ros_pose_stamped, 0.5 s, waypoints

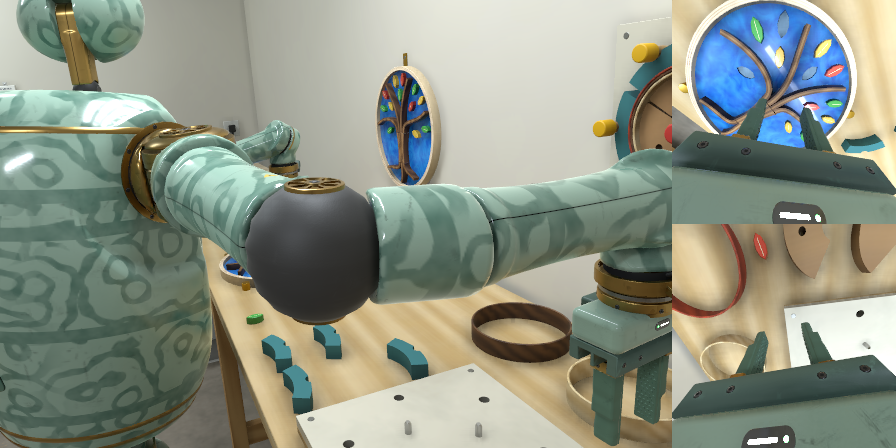R 209 -674 90, 1 0 -100, -93 38 0, 48. L 557 134 91, 2 1 -100, 23 -97 0, 48. Base. Camera -279 -763 416, 72 64 -26, 65 -76 -8
right_pose: {position: {x: 0.2095, y: -0.6736, z: 0.0898}, orientation: {x: -0.557, y: 0.831, z: -0.001, w: 0.003}}
right_gripper: {position: 0.0477}
left_pose: {position: {x: 0.5570, y: 0.1336, z: 0.0908}, orientation: {x: -0.993, y: -0.118, z: -0.009, w: 0.002}}
left_gripper: {position: 0.0477}
base: {forward: 0.0000, left: 0.0000, turn_left: 0.000}

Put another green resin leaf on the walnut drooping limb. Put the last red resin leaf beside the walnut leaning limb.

right_pose: {position: {x: 0.1823, y: -0.7579, z: 0.0636}, orientation: {x: -0.557, y: 0.831, z: -0.003, w: 0.000}}
left_pose: {position: {x: 0.4255, y: 0.0495, z: 0.0931}, orientation: {x: -0.998, y: 0.057, z: -0.002, w: 0.000}}
base: {forward: 0.0000, left: -0.0002, turn_left: 0.000}
